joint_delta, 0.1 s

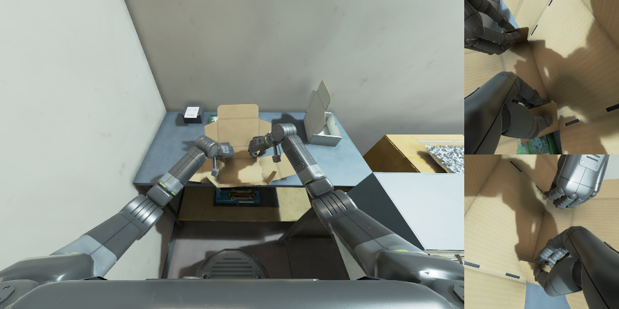R joints 40 14 -28 71 45 -74 -64, 568 -130 63, 25 -19 -95, 22 97 -14, 0, tips 16 44 121, 21 57 124, 4 57 123, -12 57 122, -27 58 110. L joints 37 10 -41 76 29 -61 -47, 565 48 43, 40 27 -87, -30 94 15, 0, tips 17 -39 125, 22 -53 126, 5 -50 124, -12 -49 120, -27 -52 109. Torso joints 396. Base. Head 0 50. Camera 69 0 664, 64 0 -77, 0 -100 0

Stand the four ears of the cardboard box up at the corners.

R500513510495533494462500t501508497i500493498m500498500r500497499l500498500 L509472491473445493547500t507473488i497519491m500507496r501500500l500500500 B500500500
